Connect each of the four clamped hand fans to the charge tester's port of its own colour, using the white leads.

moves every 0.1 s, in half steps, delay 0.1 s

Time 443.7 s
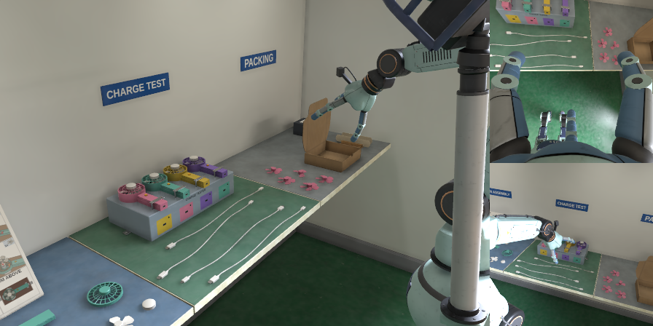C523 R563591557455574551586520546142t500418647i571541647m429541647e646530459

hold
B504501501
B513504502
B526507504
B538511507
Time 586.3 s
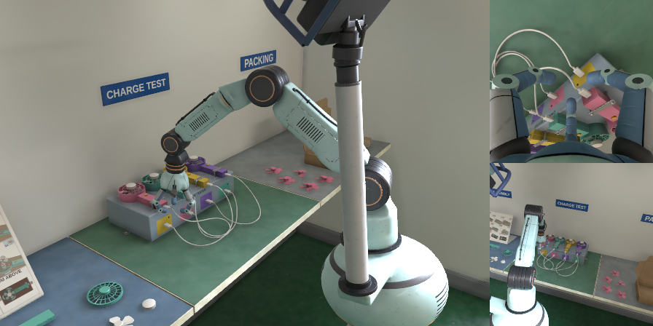C523 R436666560489599506409488539050t500467634i529516633m471516634e512557531

R547422467
R559424463502500502500
R569430463504500504500
R581442462506500506500
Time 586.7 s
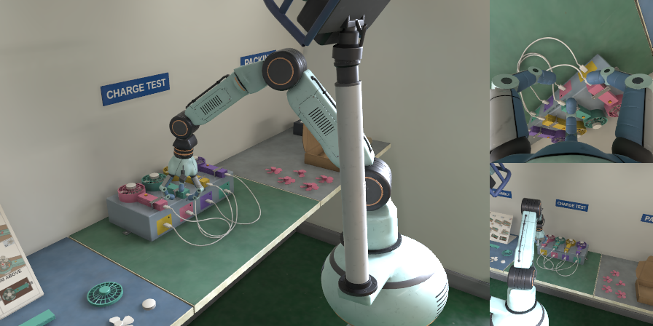C523 R446651553488599507409486539050t500467634i529516633m471516634e527542525

R589452464508500510500
R595460466508500512500
R595464468510500514500
R591468470510500512500
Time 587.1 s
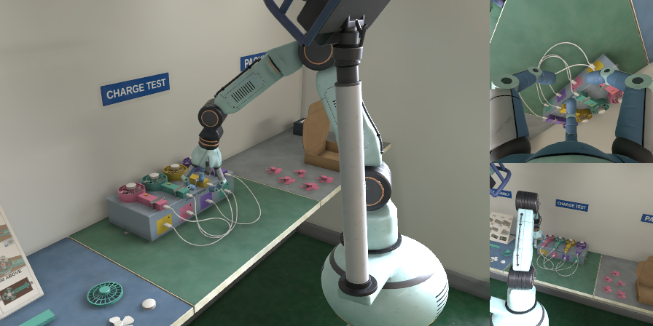C523 R468640545478596515411474537050t500467634i529516633m471516634e551530517

R583470472508500512500
R568474477506500508500
R548482483504500506500
R524492492502500502500
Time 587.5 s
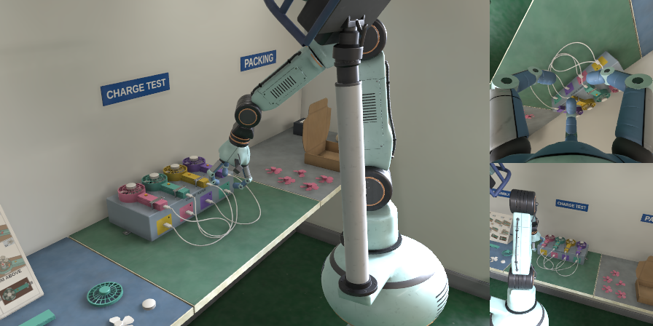C523 R482635540471594520413466535050t500467634i529516633m471516634e570526511

hold
hold
hold
hold
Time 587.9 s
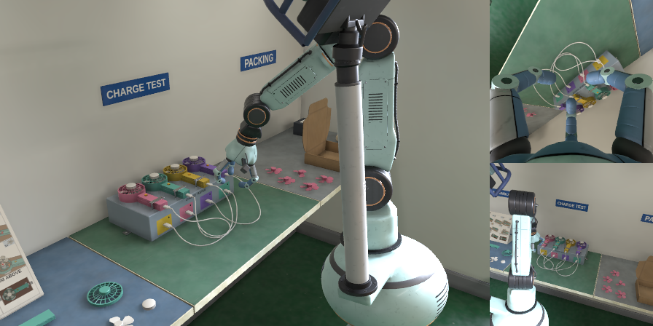C523 R483634539470593520413465535050t500467634i529516633m471516634e571526511

hold
R500500500
hold
hold
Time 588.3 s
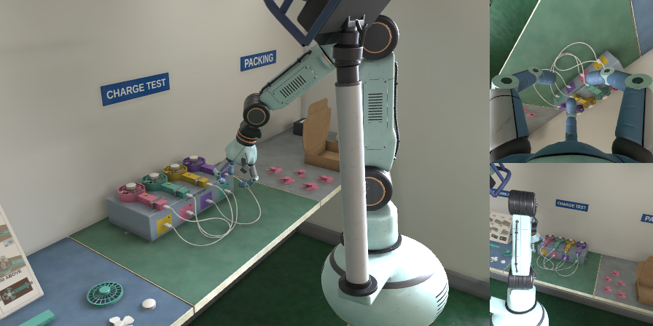C523 R483634539471593520413465535050t500467634i529516633m471516634e571526511

hold
hold
hold
hold
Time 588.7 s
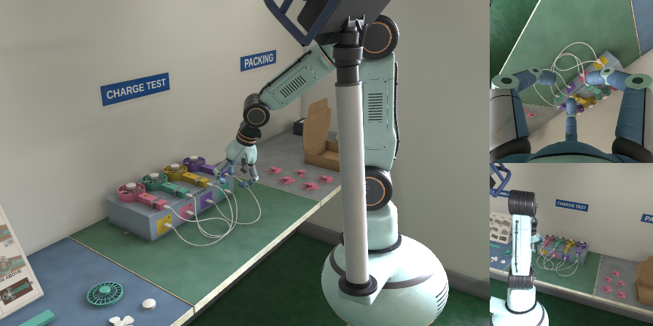C523 R483634539471593520413465535050t500467634i529516633m471516634e571526511

done
